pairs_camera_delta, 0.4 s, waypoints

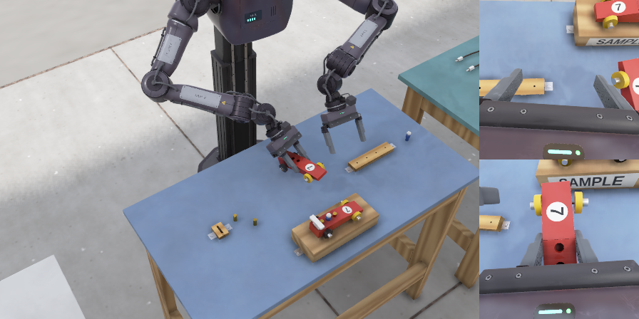R 203 16 1770, 60 78 15, -70 61 -38, 44. L 355 -51 1762, 31 94 17, -89 35 -29, 110. Base. Camera 1396, -3 -68 -73

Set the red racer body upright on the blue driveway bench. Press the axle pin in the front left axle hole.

R: position x=-35 y=+11 z=+13 rotation rx=+7.3 ry=-0.5 rz=+15.1 grip=-10 | L: position x=-18 y=+29 z=+19 | base forward=+0 left=+0 turn_left=+0.0
